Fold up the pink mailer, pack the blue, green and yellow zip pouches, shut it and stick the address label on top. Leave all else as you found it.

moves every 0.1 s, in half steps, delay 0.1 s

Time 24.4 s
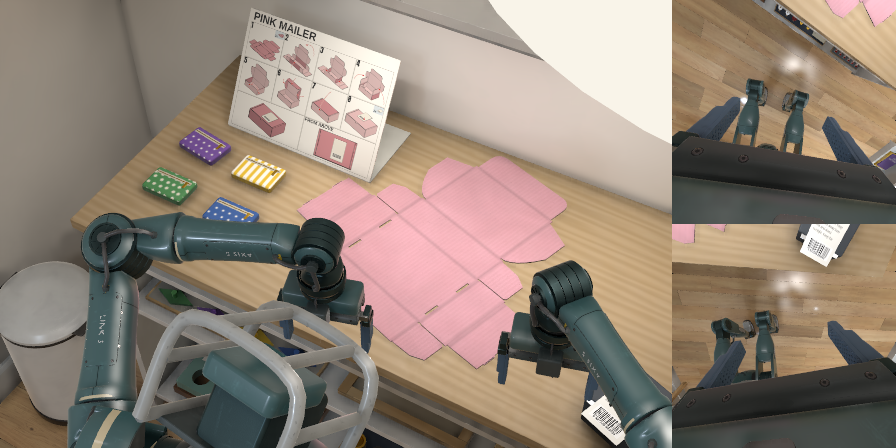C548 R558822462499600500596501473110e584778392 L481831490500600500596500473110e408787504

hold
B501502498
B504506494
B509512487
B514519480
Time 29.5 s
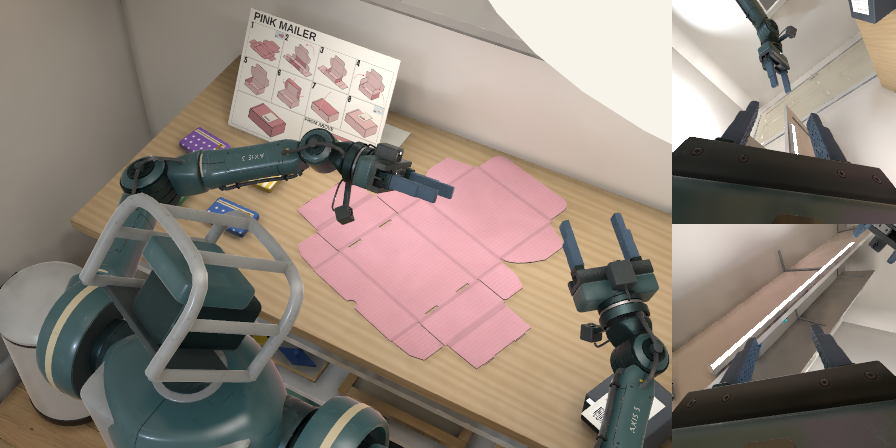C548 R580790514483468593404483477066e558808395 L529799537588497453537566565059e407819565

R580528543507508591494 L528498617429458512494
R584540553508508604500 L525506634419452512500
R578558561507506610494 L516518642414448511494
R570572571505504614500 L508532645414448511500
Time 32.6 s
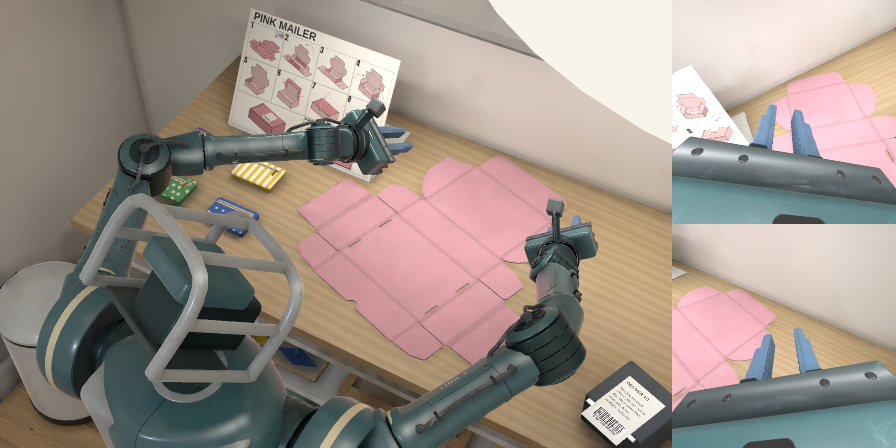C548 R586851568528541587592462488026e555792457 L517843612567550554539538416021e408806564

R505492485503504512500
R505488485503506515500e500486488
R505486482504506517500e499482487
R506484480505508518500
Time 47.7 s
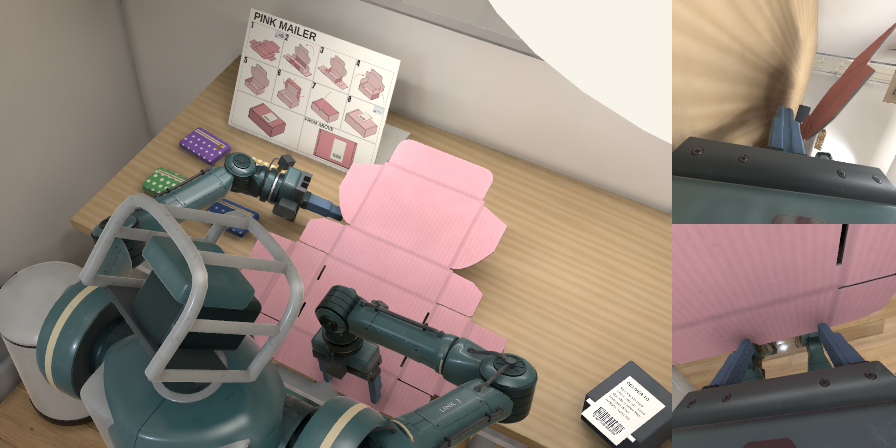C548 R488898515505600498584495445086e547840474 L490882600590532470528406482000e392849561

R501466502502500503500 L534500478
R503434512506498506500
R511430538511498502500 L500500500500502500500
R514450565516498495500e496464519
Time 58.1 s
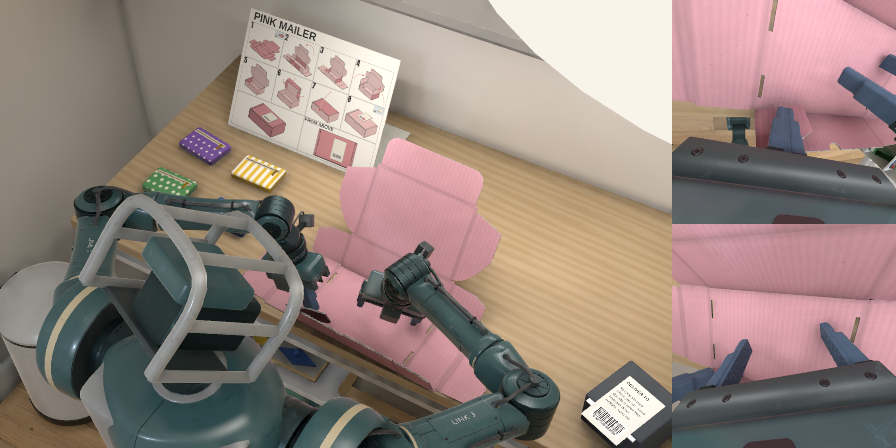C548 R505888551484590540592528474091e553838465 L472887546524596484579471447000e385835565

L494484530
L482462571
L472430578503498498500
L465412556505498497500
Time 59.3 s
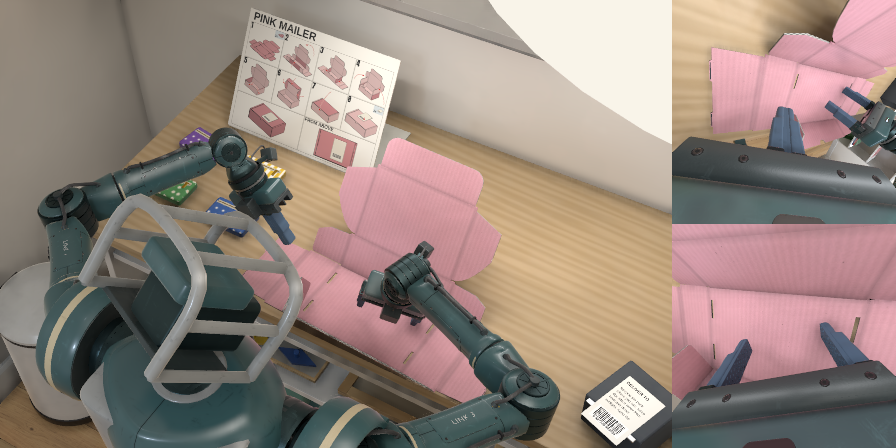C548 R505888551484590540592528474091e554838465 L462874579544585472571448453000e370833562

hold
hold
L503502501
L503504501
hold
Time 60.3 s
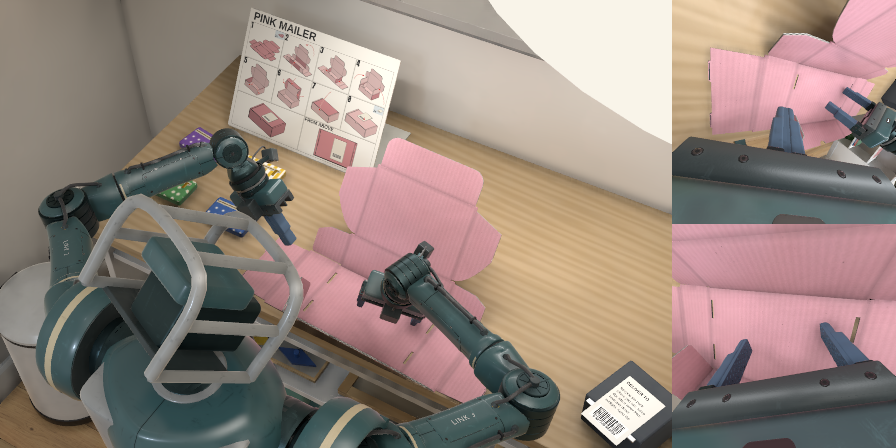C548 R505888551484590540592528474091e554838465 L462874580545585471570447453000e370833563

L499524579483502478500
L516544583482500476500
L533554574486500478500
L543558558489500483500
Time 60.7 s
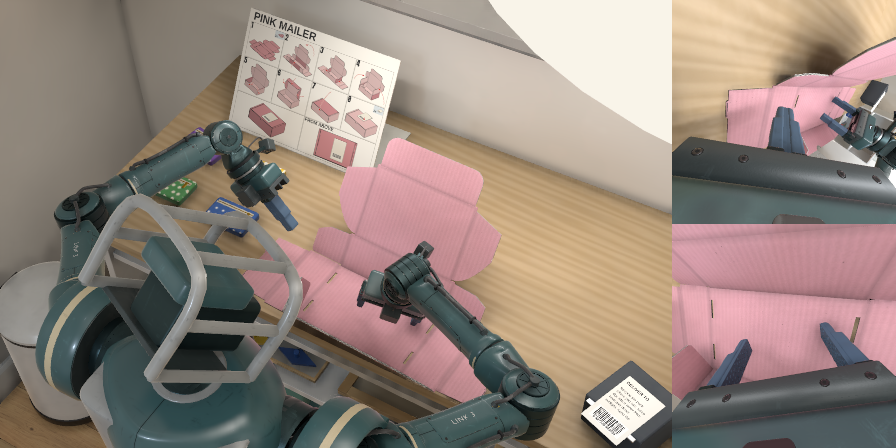C548 R505888551484590540593528474091e554838465 L465881596557573462561431460000e381839563

L546556549491500487500
L551546524493498490500
L562530496495498492500
L540506477501498494500
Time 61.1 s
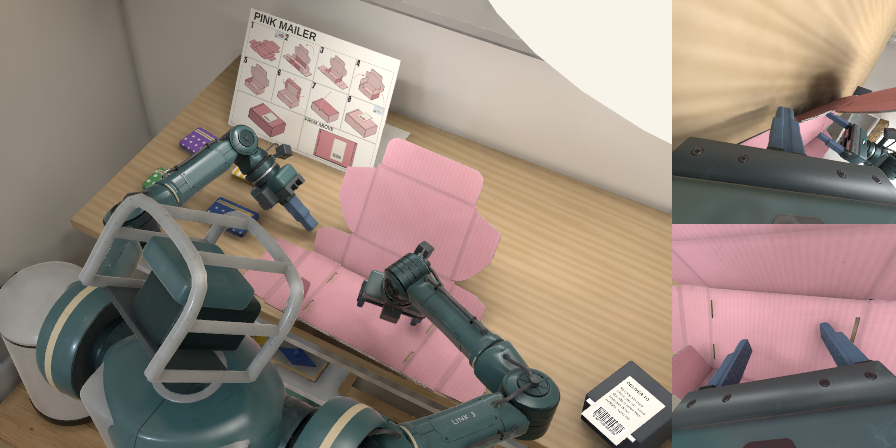C548 R505888551484590540592528474091e553838465 L475891601563565458555424464000e399843563

L502484470508498497500
L471472466513494501500e394498502
L474470457520492501500e388488496
L485472448527490501500
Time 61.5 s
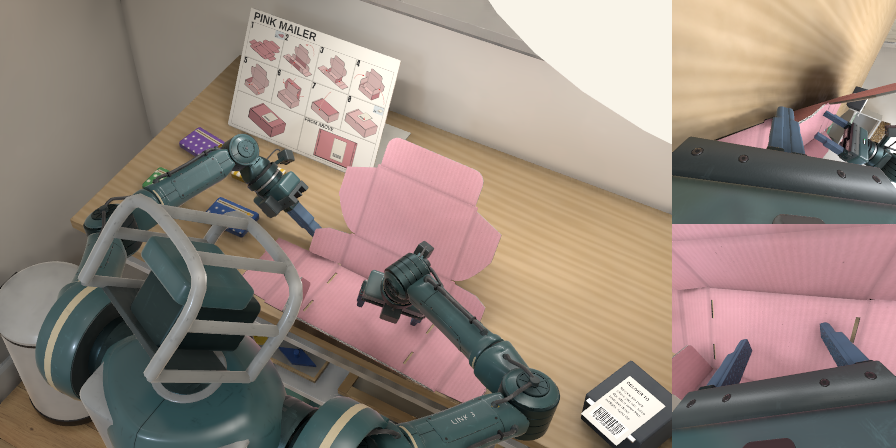C548 R505888551484590540592528474091e554838465 L473886593565569466556428459000e382843562

L502474444535488506500
L519476445541486512500
L534486442544488517500
L543502441543488522500
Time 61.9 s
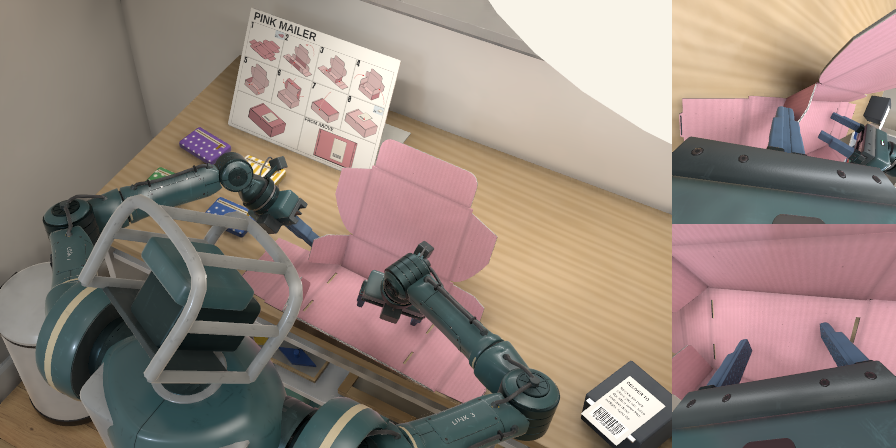C548 R505888551484590540592528474091e554838465 L475881582561579494565446447000e371837562

L548518450537488524500
L553530461531488525500
L560536478520492520500
L568534491509496511500
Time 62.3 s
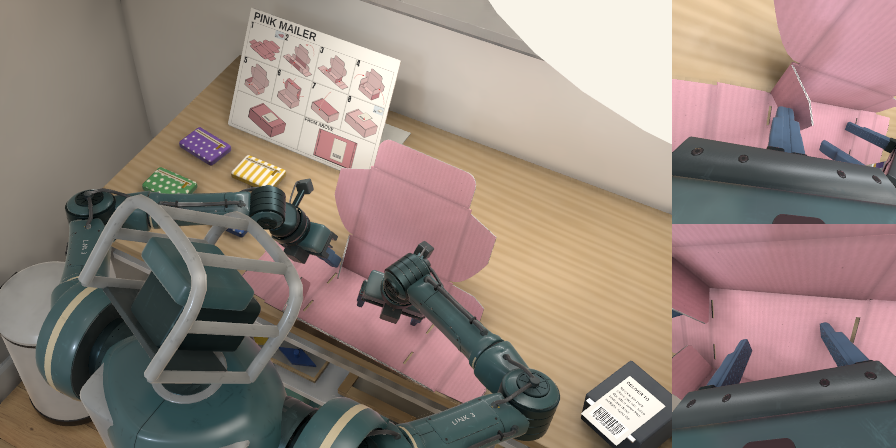C548 R505888551484590540592528474091e554838465 L488887573547587517576471442000e385837565

L550526501
L520510501
L473482503498502497500
L433452507495502492500e417472501
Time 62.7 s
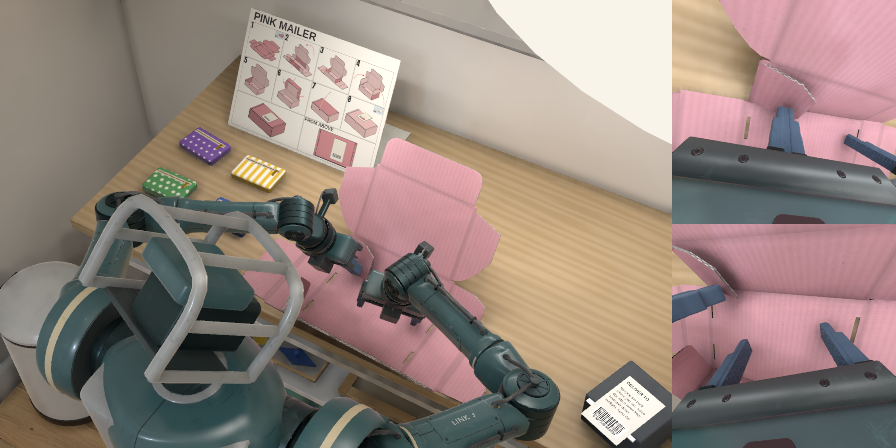C548 R505888551484590540592528474091e554838465 L491888573547587517576470442000e390838564

L427424519486504485500
L445408529478508481500
L471430526482508483500
L488468515
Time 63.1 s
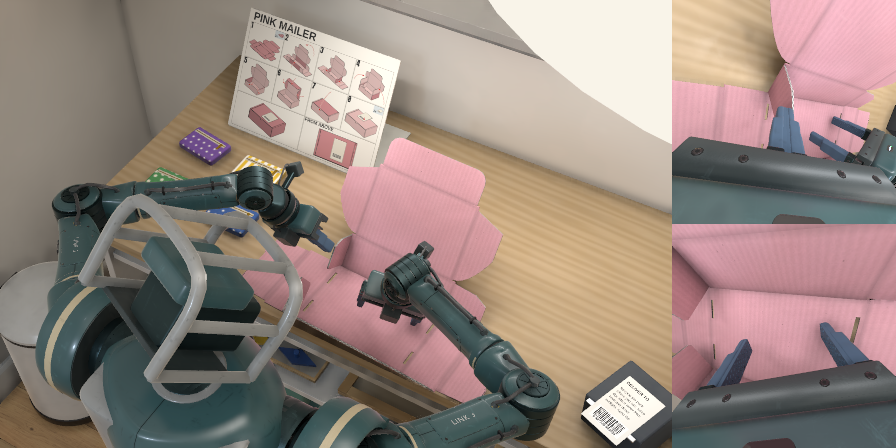C548 R505888551484590540592528474091e553838465 L478871578557582505569455443000e373832564

L499496503497500499500
hold
hold
hold
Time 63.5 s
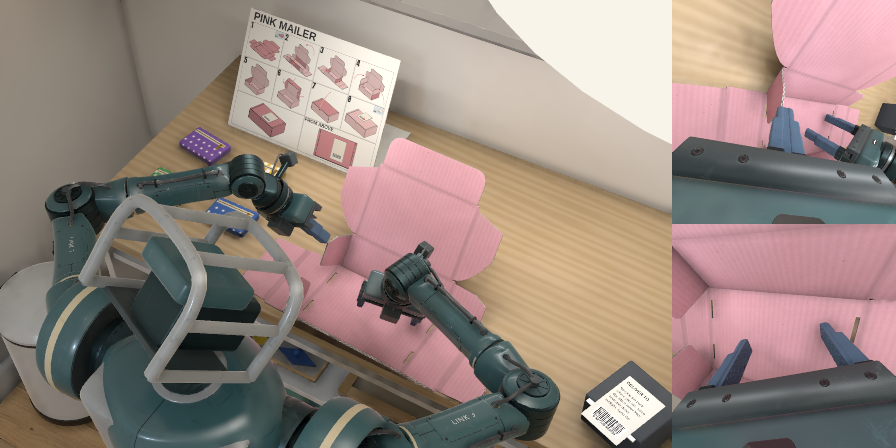C548 R505888551484590540592528474091e553838465 L478871578557582505569455444000e373831564

L500502496507526507516
L498500489514550515532
L496498486519562519500
L496498486519562519537
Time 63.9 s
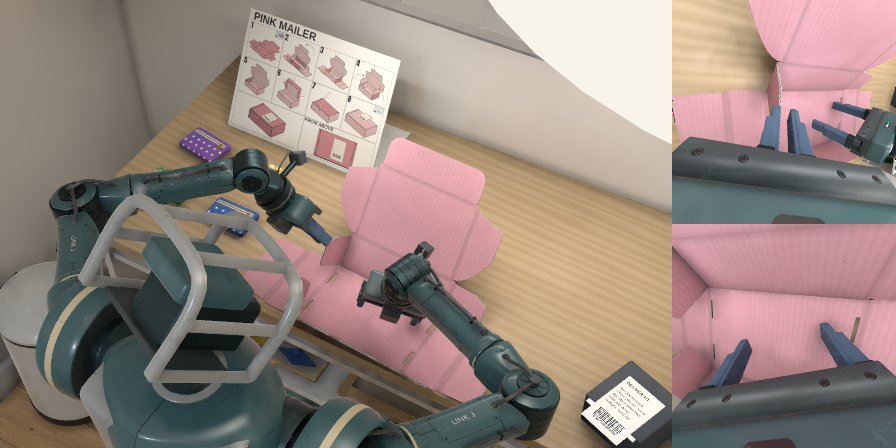C548 R505888551484590540592528474091e553838465 L478871576550586497554466423020e377830565

L496500486519562519500
L495498489519562519535e533482507
L493498490519562519500e533476507
L493496490519562519533
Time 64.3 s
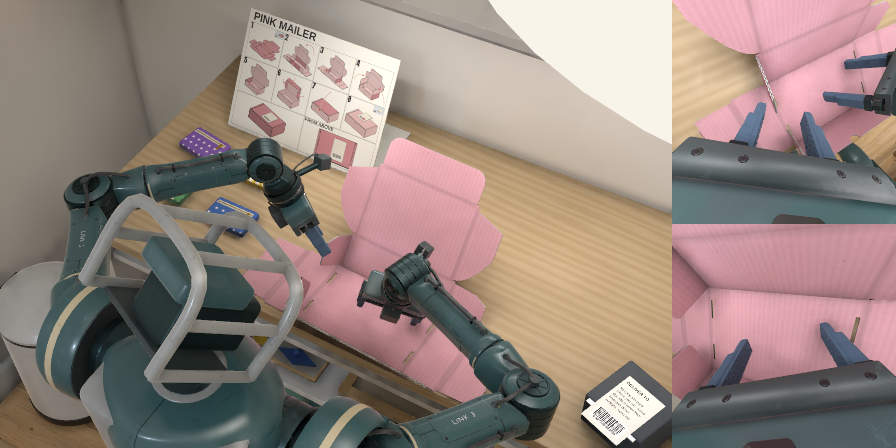C548 R505888551484590540592528474091e553838465 L477870573536593490517483403056e384827566

L493498490519562519500
L493498490519562519531
L495500492521562517500
L495502492521560517527
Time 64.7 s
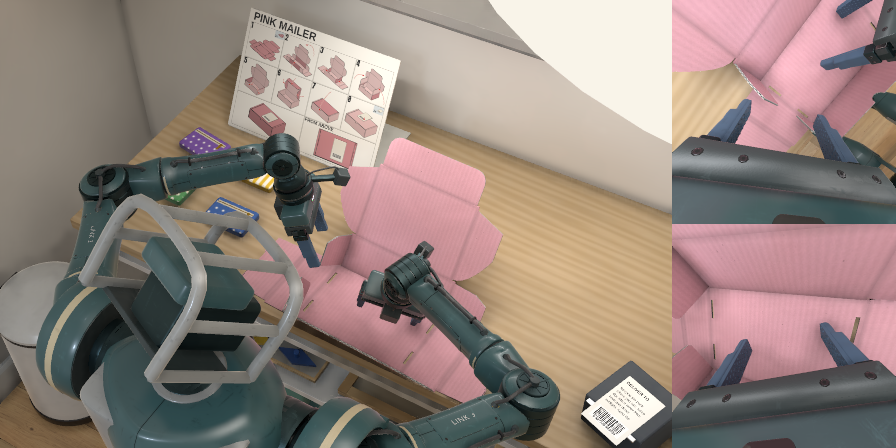C548 R505888551484590540592528474091e553838465 L475869571519598491474496403092e391824567

L494514494518556517500
L495526496514550515500
L497530499508530509500
L500526500503512505486
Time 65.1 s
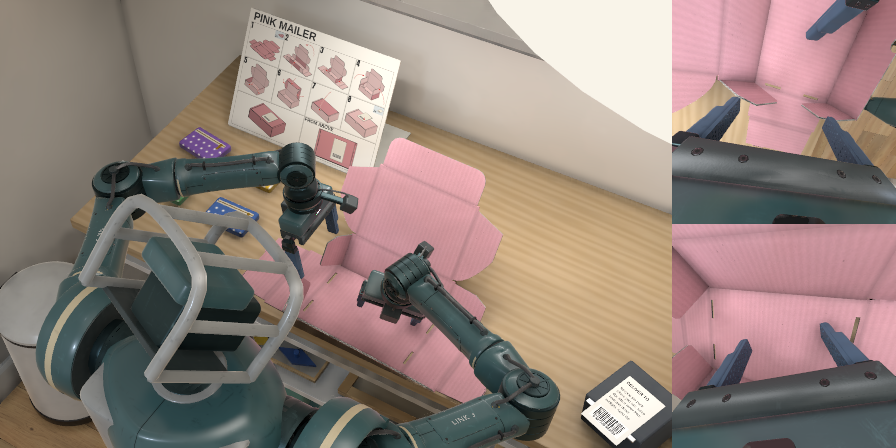C548 R505888551484590540592528474091e553838465 L474873570507600498444502417110e395823567

L500518500503502501500
L500510500502500499475
L499506498
L499508498500498500480
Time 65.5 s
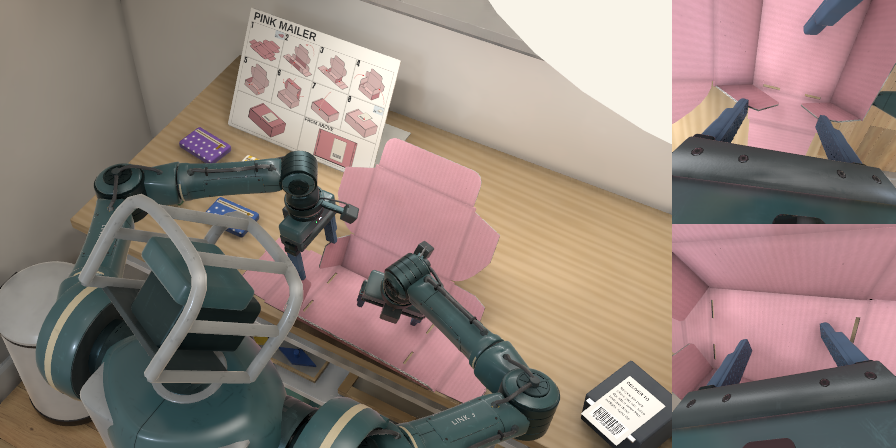C548 R505888551484590540592528474091e554838465 L474875570507600499443503418083e395824567

L499508498502498499500
L499508498502500499484
L499510498502500499500e496496500
L499510498502500499485
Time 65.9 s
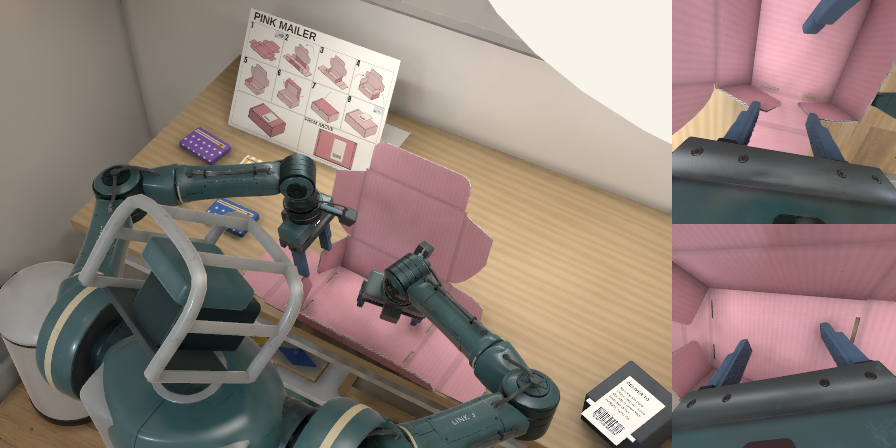C548 R505888551484590540592528474091e554838465 L473876569508600500443505418058e394824567

L499512498502500499500
L499512498503500498486
L499514498
L499514498502500499488
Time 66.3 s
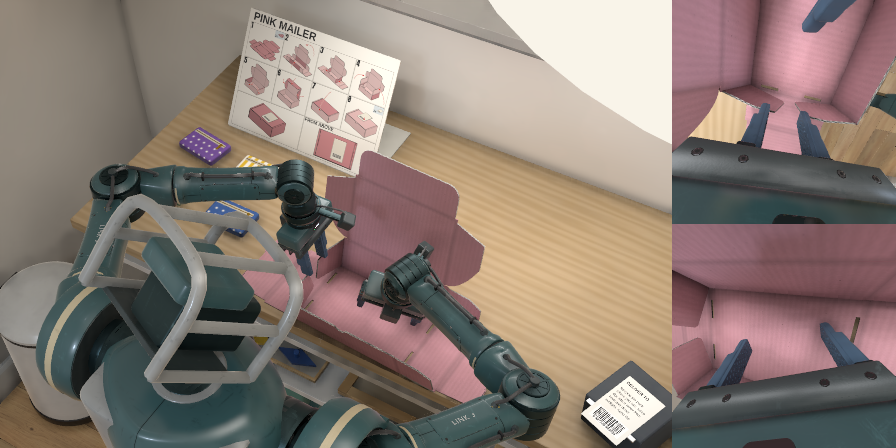C548 R505888551484590540593528474091e554838465 L473878569509600502444507418035e393824567

L499516498
L499516498498500501489
L499520498
L500518500497500502500
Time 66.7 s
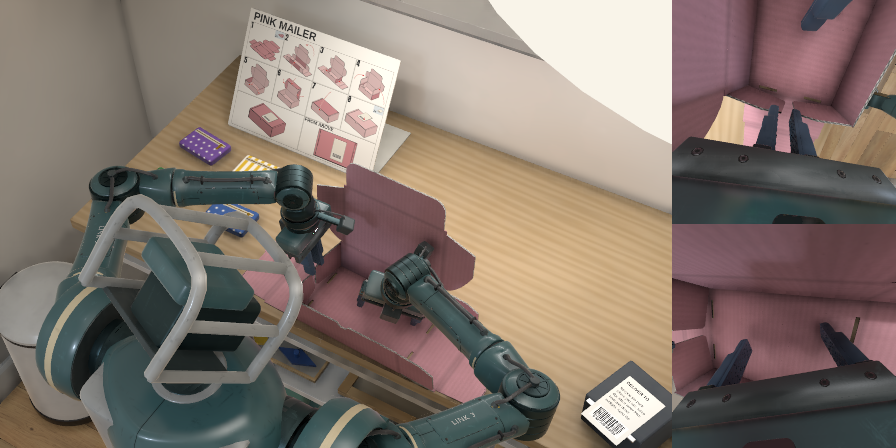C548 R505888551484590540593528474091e553838465 L473880568510600502444507418015e393825567

hold
hold
R499500503
R498484501499500503484
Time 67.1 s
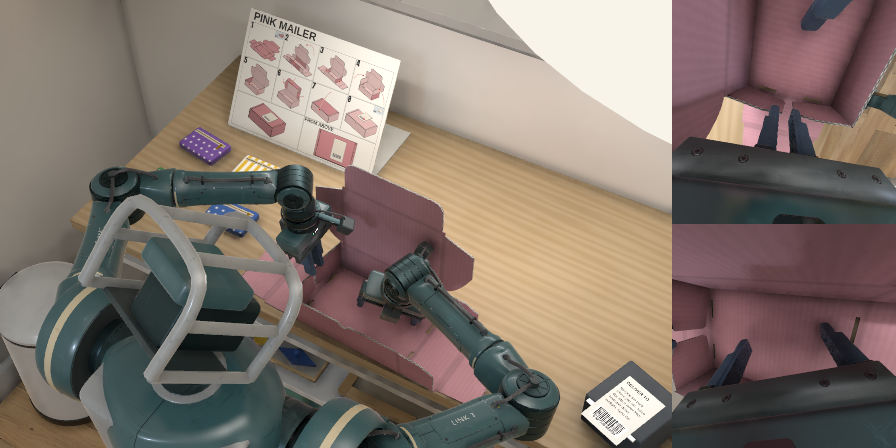C548 R505888551484590540592528474091e553838465 L473880568509600501443507418014e393826567

R496460498
R495440492501500502472
R497436485499502503500
R503440479497506502474e514466489
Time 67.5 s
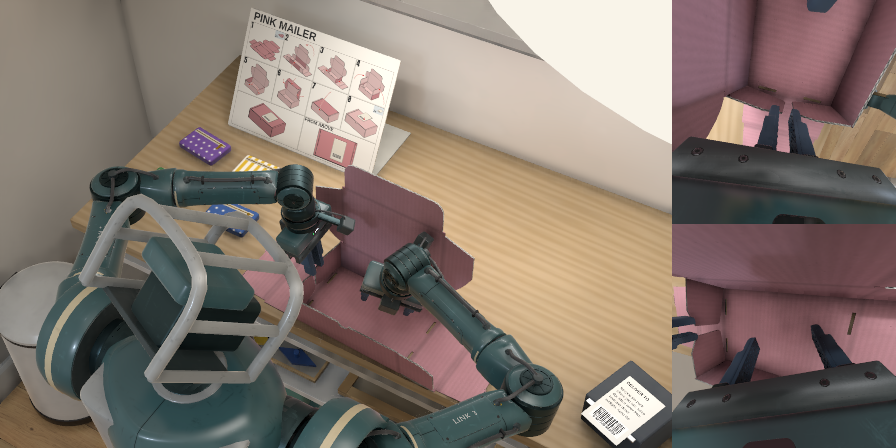C548 R504878549483590540592529474060e555834465 L473880568509600501443506418014e393826567

R515454461491512504500e520468475
R528466444487520506476
R537476433484526508500
R540482426481526508479
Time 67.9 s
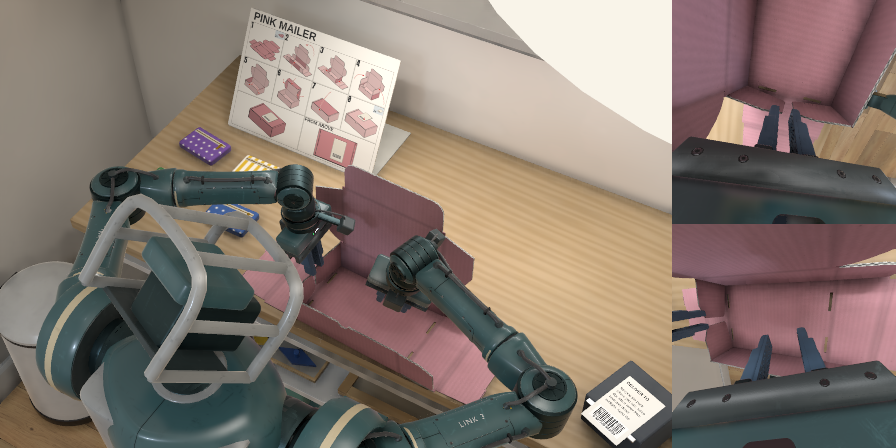C548 R509869538484592535587530460027e559829458 L473880568509600501444506418014e393826567

R534490413486522504500
R523500399496516500488
R509512389505510497500
R499524391510504493495
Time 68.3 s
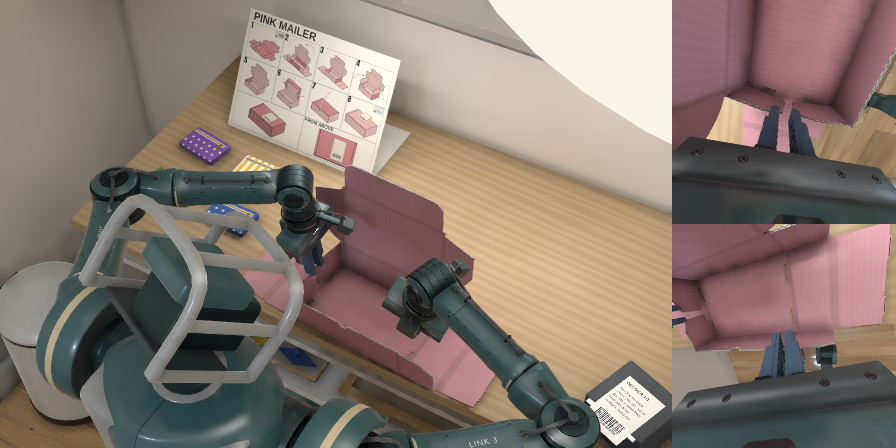C548 R514869518487594533581529448003e564828440 L473880568509600501444506418014e393826567

R497556418510502493500e504510414
R503582453
R528566496498500501500
R555532529492498503500
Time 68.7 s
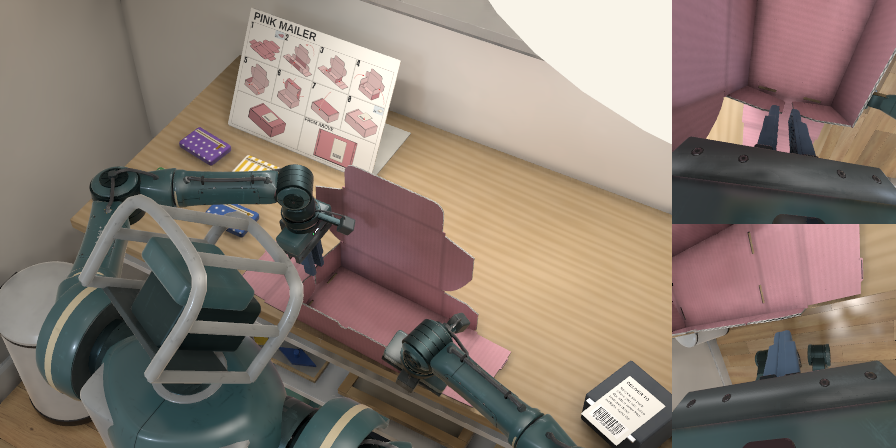C548 R515882507490592537581529449000e565831426 L473880568509600501444506418014e393826567

R550508556487498506500
R525504572483496511500
R497506580480496513500
R478510581480498513500
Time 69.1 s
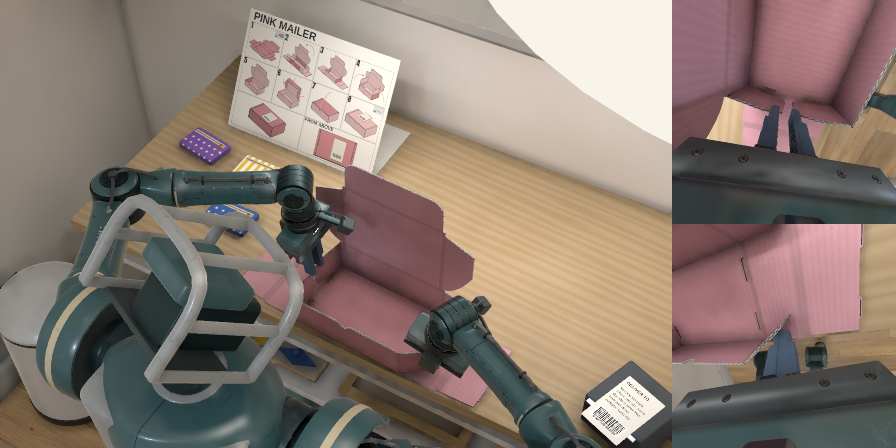C548 R522883521483595526580529448000e564832439 L473880568509600502444506418014e393826567

R459516569483498511500e477508596
R446520552487498509500
R429518522
R424512497
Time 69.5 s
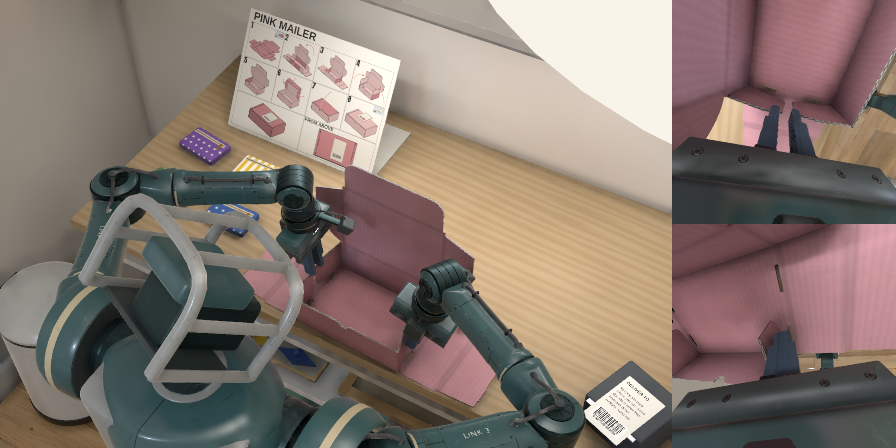C548 R511886531477596516579528446000e559834456 L473880568509600501444506418014e393825567

R449506490
R486500497
R538484507
R573470513
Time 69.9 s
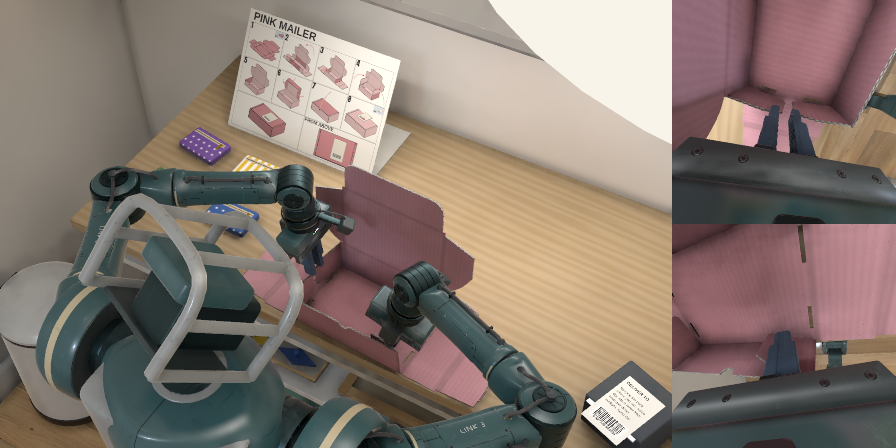C548 R509884530477596517579528446000e559835457 L473880568509600501444506418014e393825567

R561474510
hold
hold
hold
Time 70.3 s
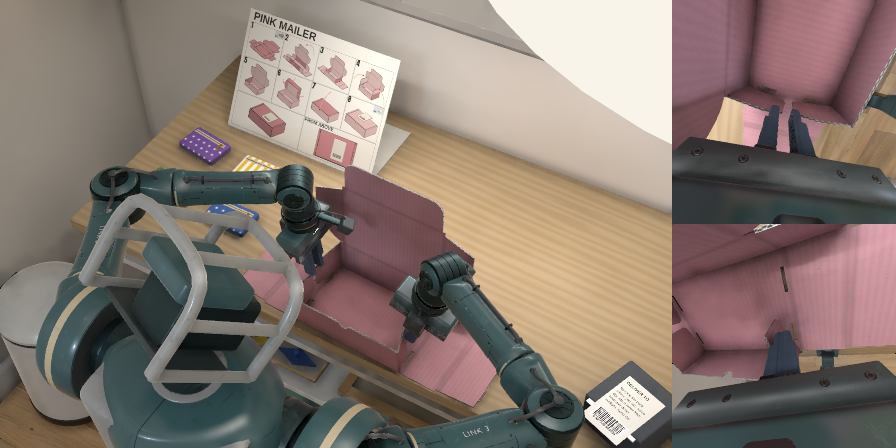C548 R514882531477596517579529446000e560833454 L473880568509600501444506418014e393825567

hold
hold
R499502503
R499504503
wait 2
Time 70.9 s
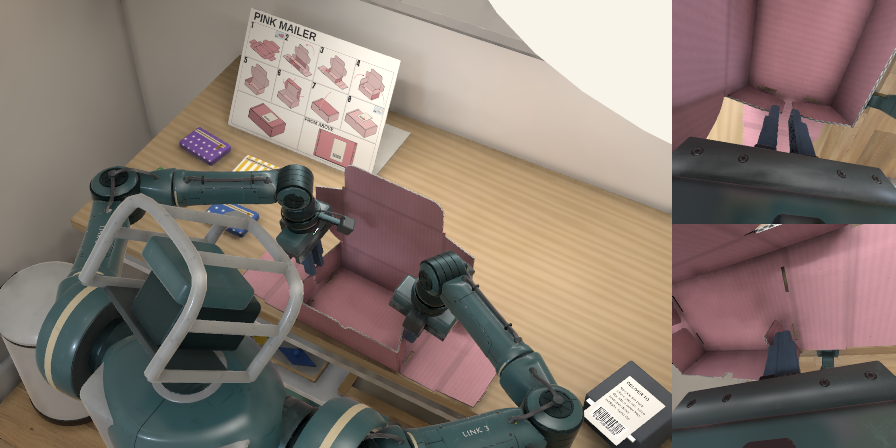C548 R514882531477596517579529446000e560833455 L473880568509600501444506418014e393825567

hold
R517458494503500498500
R537424488506502498500
R566438495512502511500
R584486505515498526500
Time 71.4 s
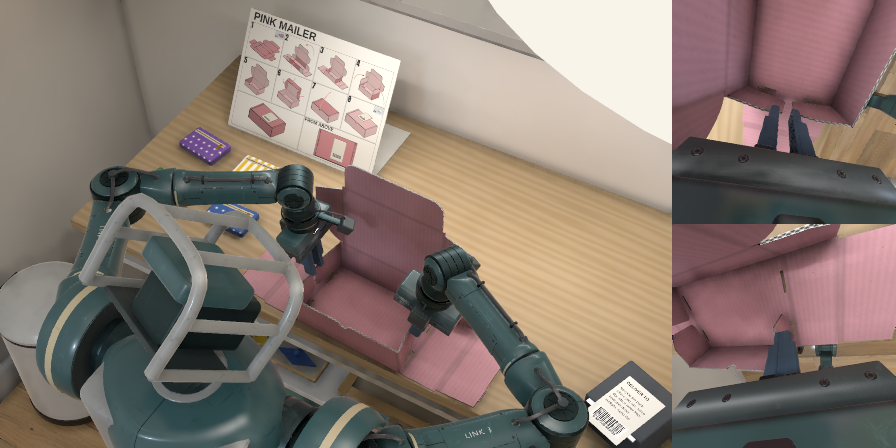C548 R521872530475595521578532447000e562829449 L473880568509600501444507418014e393825567

R598510511517498534500
R598512515517498534500
R595514522519500533500
R587520534519500533500e494522509
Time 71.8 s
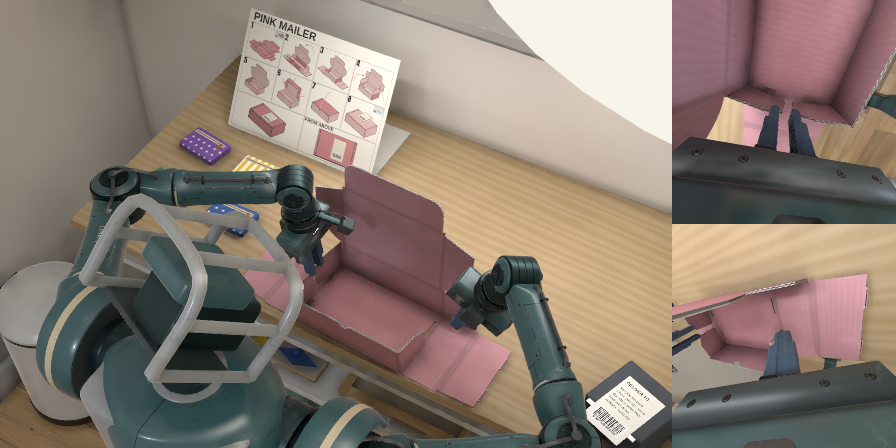C548 R539873532456584531570554453000e563834440 L473880568509600501444506418014e393825567

R566530557520500530500
R538536578517498527500
R494534575513500520500
R459526555509500511500
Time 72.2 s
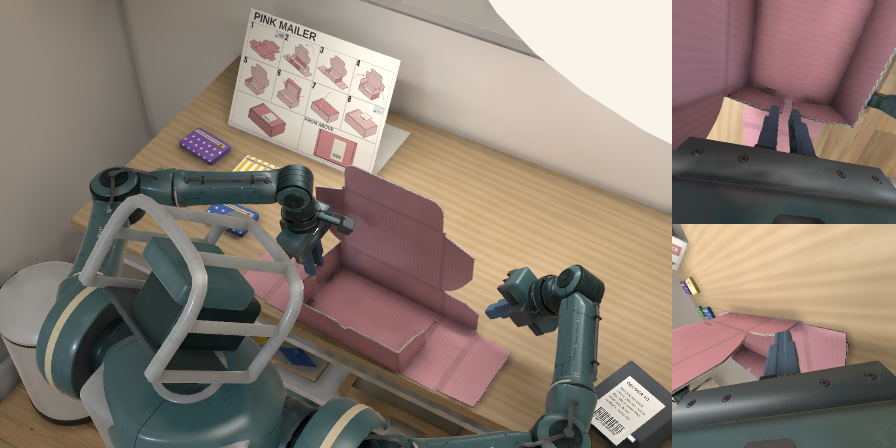C548 R551878544439568541556573461000e559840452 L473880568509600501444506418014e393826567

R453520502508504497500
R462520453508508483500
R461514440510512467500
R442508459512514456500e523472414
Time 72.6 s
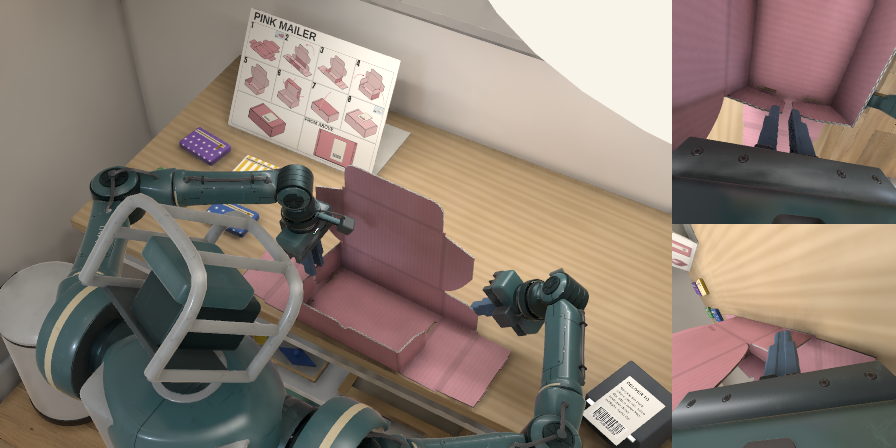C548 R541883541448570549561570463000e561842440 L473880568509600501443506418014e393826567

R428508480508516450500
R422510498501514447500
R424516516494514447500
R432522532490514452500
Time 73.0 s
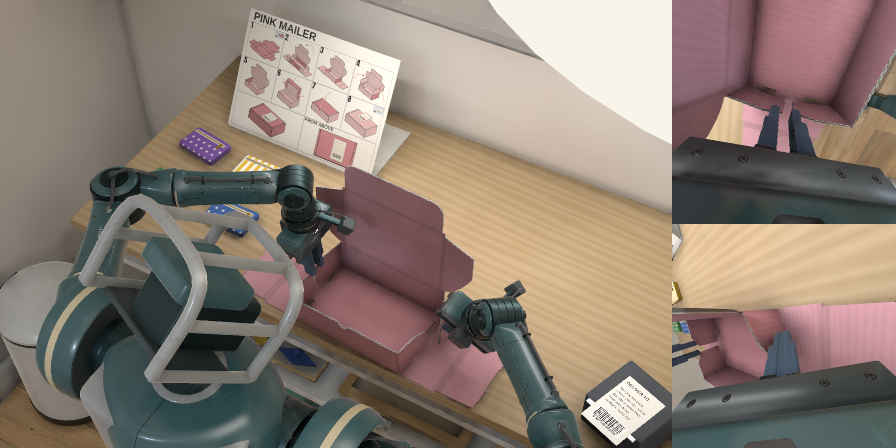C548 R528884539477581554577549459000e563838440 L473880568509600501443506418014e393826567

R453518557490510463500
R474510574491506479500
R490506559
R497502521
